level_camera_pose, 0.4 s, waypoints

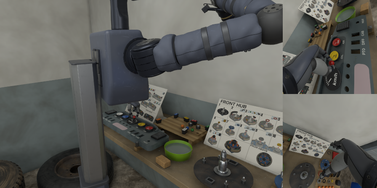R 386 54 861, 0 100 0, 91 0 41, 96, tips 15 -12 123, 21 106 124, 4 106 125, -13 107 122, -28 104 102. L -63 516 1293, -1 100 0, -96 -1 27, 6, tips 15 -33 124, 15 -62 125, 6 -45 63, -10 -43 56, -22 -42 51. Base. Camera 1492, -1 27 96, 100 3 0
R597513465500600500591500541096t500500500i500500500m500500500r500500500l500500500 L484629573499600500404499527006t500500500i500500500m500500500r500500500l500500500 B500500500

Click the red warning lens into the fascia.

L472629577499600500405499532000t501488497i502512496l501501500
